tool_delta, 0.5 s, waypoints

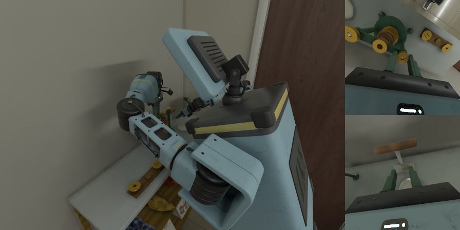R 31 528 1095, -68 64 37, 49 0 87, 33. L -101 373 803, 0 100 0, -32 0 -95, 28. Base. Camera 636, -1 43 90, 100 3 0

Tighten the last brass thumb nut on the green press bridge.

R500500500 L500500500500500617495 B500500500
